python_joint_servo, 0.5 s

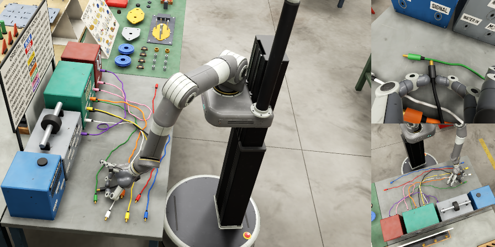R joints -51 70 -13 109 50 -38 101, 580 248 9, 66 -5 -75, 8 -99 14, 11, tips 0 -19 158, 30 125 157, 0 15 160, -30 127 155. Torso joints 920. Base. Camera 465 1417 1490, -13 -73 -67, -99 8 9
arm.servo_j([-0.885, 1.230, -0.225, 1.907, 0.867, -0.659, 1.765])
arm.gripper.move(0.011)
arm.move_thumb(0.000, -0.019, 0.158)
arm.move_index(0.030, 0.125, 0.157)
arm.move_middle(0.000, 0.015, 0.160)
arm.move_ring(-0.030, 0.127, 0.155)
torso.move(0.920)
base.move(0.000, 0.000, 0.000)

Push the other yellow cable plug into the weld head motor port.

arm.servo_j([-0.889, 1.182, -0.228, 1.939, 0.854, -0.647, 1.744])
arm.gripper.move(0.000)
arm.move_thumb(0.000, -0.003, 0.148)
arm.move_index(0.030, 0.126, 0.156)
arm.move_middle(0.000, -0.010, 0.143)
arm.move_ring(-0.030, 0.126, 0.155)
